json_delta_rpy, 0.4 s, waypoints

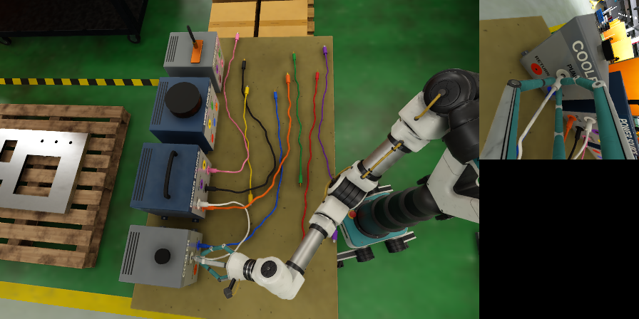R 785 -30 122, 78 -36 -51, -11 -88 45, 13, tips 0 -15 198, 9 4 197, -12 6 199. Base. Camera 541 16 1089, 2 -34 -94, -96 27 -12

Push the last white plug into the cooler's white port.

{"arm": {"position": {"x": 11.6, "y": -3.2, "z": 0.0}, "rotation": {"roll": 0.0, "pitch": 1.2, "yaw": -0.5}, "grip": 0.00, "thumb": {"thumb_x": -1.0, "thumb_y": 10.9, "thumb_z": -3.0}, "index": {"index_x": -1.5, "index_y": -2.3, "index_z": -0.5}, "middle": {"middle_x": 11.9, "middle_y": -12.1, "middle_z": -6.0}}, "base": {"forward": 0.6, "left": -0.1, "turn_left": 0.0}}
